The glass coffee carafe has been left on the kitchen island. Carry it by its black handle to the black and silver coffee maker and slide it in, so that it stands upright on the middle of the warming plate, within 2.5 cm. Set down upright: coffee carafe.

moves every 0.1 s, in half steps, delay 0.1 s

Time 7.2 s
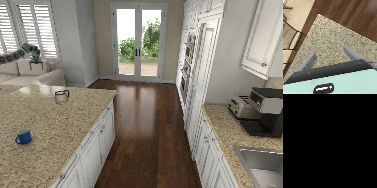C523 R164638742471594519579512560110e172576676

hold
B500498501
B499494504
B498488508
B498481513
B497475517
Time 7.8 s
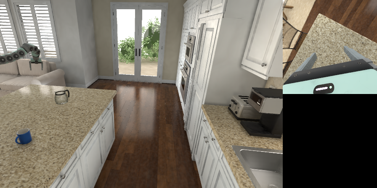C523 R164638741471594518578512561110e173576675

B497470520
B496464524
B496459528
B495454531
B495450534
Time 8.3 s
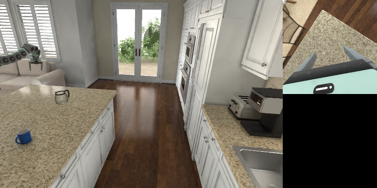C523 R165638736470594515572512568110e180576671

B495446537
B495442540
B494438542
B494435543
B494433545
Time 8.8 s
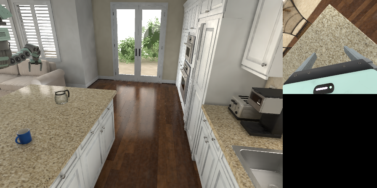C523 R168638727468594511561512578110e192576666

B494432547
B494430547
B494429548
B494429548
B494430548
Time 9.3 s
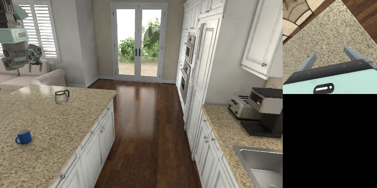C523 R174638718466594505546512588110e208576662

B494430547
B494431546
B494433545
B495436544
B495439542
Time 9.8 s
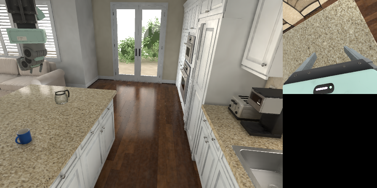C523 R181638710466594498529512595110e225576661

B495442540
B494445537
B495450534
B495454531
B496459528
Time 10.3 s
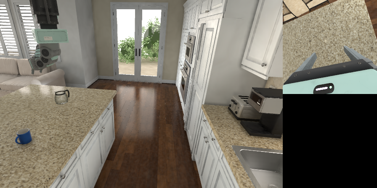C523 R187638704467594494515512598110e238576662

B496464524
B497470520
B497476517
B498482513
B498488508
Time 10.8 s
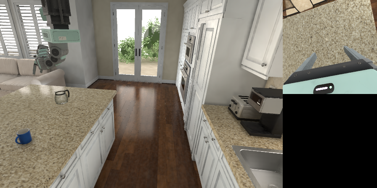C523 R191638701467594491507512599110e246576664

B499493504
B500497502
B500495504
B498489508
B497482512
